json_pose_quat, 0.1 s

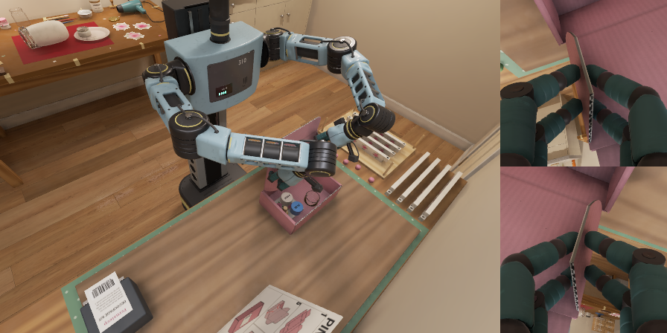R 474 -99 194, -51 8 -85, 24 -94 -23, 1, tips 19 -9 129, 19 8 130, -19 7 130, -19 -9 131. L 474 103 195, -51 -7 -86, -25 -94 22, 0, tips 19 6 130, 19 -10 131, -19 -8 131, -19 9 131. Base. Camera 741 -486 782, -45 45 -77, 65 76 6
{"right": {"position": [0.474, -0.099, 0.194], "rotation": [0.080, -0.952, -0.146, 0.257], "gripper": 0.001, "thumb": [0.019, -0.009, 0.129], "index": [0.019, 0.008, 0.130], "middle": [-0.019, 0.007, 0.130], "ring": [-0.019, -0.009, 0.131]}, "left": {"position": [0.474, 0.103, 0.195], "rotation": [0.077, 0.952, -0.152, -0.256], "gripper": 0.000, "thumb": [0.019, 0.006, 0.130], "index": [0.019, -0.010, 0.131], "middle": [-0.019, -0.008, 0.131], "ring": [-0.019, 0.009, 0.131]}, "base": [0.000, 0.000, 0.000]}

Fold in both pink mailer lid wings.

{"right": {"position": [0.474, -0.097, 0.194], "rotation": [0.079, -0.952, -0.153, 0.253], "gripper": 0.004, "thumb": [0.019, -0.011, 0.129], "index": [0.019, 0.009, 0.130], "middle": [-0.019, 0.008, 0.130], "ring": [-0.019, -0.011, 0.131]}, "left": {"position": [0.473, 0.102, 0.195], "rotation": [0.075, 0.951, -0.156, -0.255], "gripper": 0.007, "thumb": [0.019, 0.010, 0.130], "index": [0.019, -0.013, 0.131], "middle": [-0.019, -0.011, 0.130], "ring": [-0.019, 0.013, 0.131]}}
